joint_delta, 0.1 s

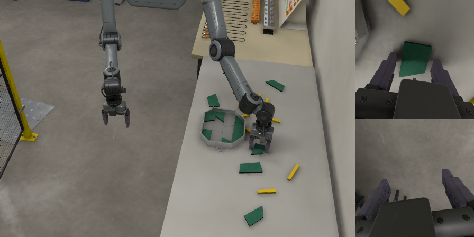R joints 13 -4 -17 79 -1 -92 18, 491 -101 59, 0 0 -100, 0 -100 0, 94. L joints 38 14 40 35 41 -68 91, 493 566 19, 0 1 -100, 18 98 1, 63. Torso joints 603. Base. Camera 1803 418 1301, -74 -13 -66, -18 98 1

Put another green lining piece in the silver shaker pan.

L500501502498498500500460 B500500500
